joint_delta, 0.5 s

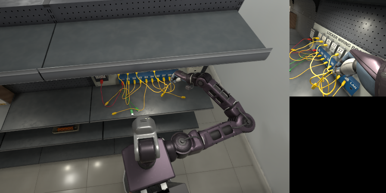R joints 83 93 -70 118 108 -44 9, 442 -283 1285, 19 40 -89, 91 27 32, 0, tips 11 34 106, 16 41 105, 4 42 107, -11 38 102, -23 40 91. Torso joints 837. Base. Camera -13 17 2001, 48 -13 -87, -28 -96 -1

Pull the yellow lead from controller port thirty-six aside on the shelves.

R508502513500506500506500t503522492i500490496m499491495r500501500l500500500 B500500500
